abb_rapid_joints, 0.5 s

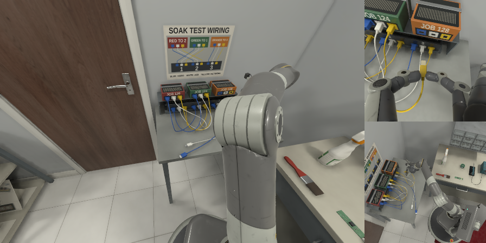R joints -46 28 -72 91 44 77 -8, 737 64 158, 53 35 -77, 58 -81 3, 9, tips 0 -22 158, 30 126 156, 0 10 161, -30 125 156. Torso joints 500. Base. Head 17 41. Camera 37 206 558, 71 20 -67, 28 -96 1
MoveAbsJ [-46.2,28.0,-71.6,90.8,44.4,76.6,-7.7], vmax, fine, tool0;
g_MoveTo 8.7;
Set_thumb [0.0,-21.6,158.1];
Set_index [30.3,126.2,155.6];
Set_middle [0.0,10.4,161.2];
Set_ring [-30.3,125.4,156.3];
Set_torso [500.0];
Set_base [0.0,0.0,0.0];
Set_head [16.5,41.3];

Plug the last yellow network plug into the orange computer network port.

MoveAbsJ [-39.1,39.8,-70.6,79.2,51.6,75.3,4.4], vmax, fine, tool0;
g_MoveTo 0.0;
Set_thumb [0.0,-2.2,147.0];
Set_index [30.3,126.6,155.5];
Set_middle [0.0,-20.0,138.4];
Set_ring [-30.3,126.7,155.8];
Set_base [-0.1,0.0,0.0];
